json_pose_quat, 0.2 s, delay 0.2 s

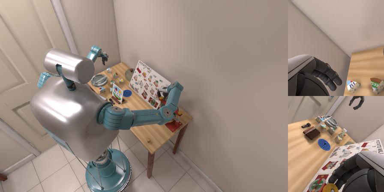R 549 -269 212, 0 3 -100, 31 95 3, 26, tips 15 26 125, 24 68 126, 7 67 126. L 616 371 271, 0 3 -100, -90 -44 -1, 41, tips 15 -19 125, 24 -75 125, 7 -75 126. Base. Camera -264 -586 1211, 57 34 -75, 52 -86 0
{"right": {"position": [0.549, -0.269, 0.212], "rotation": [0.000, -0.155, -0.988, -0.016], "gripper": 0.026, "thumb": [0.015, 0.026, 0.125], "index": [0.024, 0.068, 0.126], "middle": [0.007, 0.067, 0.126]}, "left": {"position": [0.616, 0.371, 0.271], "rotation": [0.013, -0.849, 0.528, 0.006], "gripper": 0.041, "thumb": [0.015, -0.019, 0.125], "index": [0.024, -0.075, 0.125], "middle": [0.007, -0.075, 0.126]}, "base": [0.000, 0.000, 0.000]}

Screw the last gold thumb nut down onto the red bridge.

{"right": {"position": [0.549, -0.269, 0.211], "gripper": 0.005, "thumb": [0.020, 0.068, 0.104], "index": [0.021, 0.047, 0.118], "middle": [0.006, 0.047, 0.116]}, "left": {"position": [0.616, 0.371, 0.272], "index": [0.023, -0.074, 0.125]}}
